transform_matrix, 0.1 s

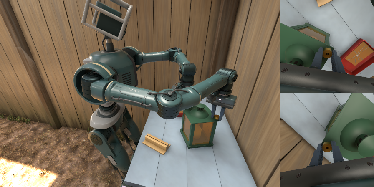R 578 -56 195, 0 0 -100, -88 47 0, 23. L 430 16 196, 1 1 -100, -54 84 0, 23. Base. Camera 385 -665 614, -27 85 -45, 96 27 -6
right matrix: -0.466 -0.885 0.004 0.578 -0.885 0.466 0.003 -0.056 -0.005 -0.002 -1.000 0.195; gripper: 0.023
left matrix: -0.841 -0.540 0.013 0.430 -0.540 0.842 0.006 0.016 -0.015 -0.002 -1.000 0.196; gripper: 0.023
base: 0.000 0.000 0.000

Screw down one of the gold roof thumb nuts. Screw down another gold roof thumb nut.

right matrix: -0.502 -0.865 0.001 0.578 -0.865 0.502 0.009 -0.056 -0.008 0.004 -1.000 0.195; gripper: 0.000
left matrix: -0.867 -0.498 0.005 0.429 -0.498 0.867 0.013 0.015 -0.011 0.009 -1.000 0.196; gripper: 0.000
